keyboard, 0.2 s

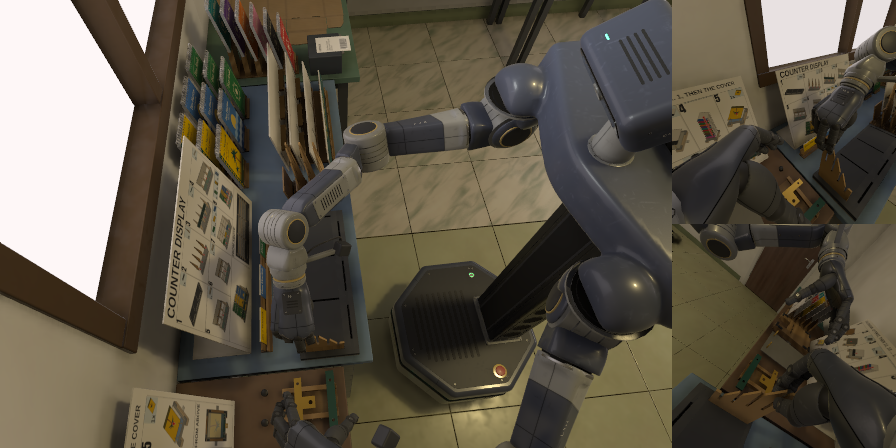R -72 812 204, 0 99 -13, 11 -13 -99, 0, tips 15 41 124, 23 54 125, 6 54 125, -10 41 58, -20 38 56. L -39 747 62, 7 82 56, 97 9 -24, 96, tips 15 12 123, 21 -106 124, 4 -106 125, -13 -107 122, -28 -104 102. Base. Camera 1750, -1 87 49, 100 1 0

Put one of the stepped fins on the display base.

R> a1 f2
